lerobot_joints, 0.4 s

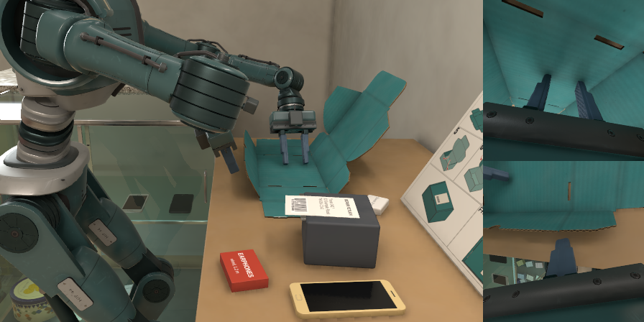R joints 75 42 -100 136 45 -72 95, 343 -70 870, 35 26 -90, 14 -96 -23, 0. L joints 66 32 -79 82 92 -62 134, 513 61 838, 2 -51 -86, 100 3 0, 40. Torso joints 383. Base. Camera 260 -1001 1204, 10 94 -32, 99 -11 1
{"right_j1.pos": 75.3, "right_j2.pos": 42.2, "right_j3.pos": -99.9, "right_j4.pos": 135.9, "right_j5.pos": 45.1, "right_j6.pos": -71.8, "right_j7.pos": 95.2, "right_grip.pos": 0, "left_j1.pos": 65.6, "left_j2.pos": 32.2, "left_j3.pos": -78.8, "left_j4.pos": 81.9, "left_j5.pos": 91.6, "left_j6.pos": -62.4, "left_j7.pos": 133.7, "left_grip.pos": 36, "t1.pos": 383.0, "forward.pos": 0.0, "left.pos": 0.0, "turn_left.pos": 0.0}

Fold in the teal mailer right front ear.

{"right_j1.pos": 73.2, "right_j2.pos": 55.9, "right_j3.pos": -98.2, "right_j4.pos": 133.1, "right_j5.pos": 48.0, "right_j6.pos": -59.0, "right_j7.pos": 97.4, "right_grip.pos": 0, "left_j1.pos": 64.5, "left_j2.pos": 31.3, "left_j3.pos": -79.8, "left_j4.pos": 80.3, "left_j5.pos": 90.7, "left_j6.pos": -61.6, "left_j7.pos": 133.1, "left_grip.pos": 37, "t1.pos": 382.0, "forward.pos": 0.0, "left.pos": 0.2, "turn_left.pos": 0.0}
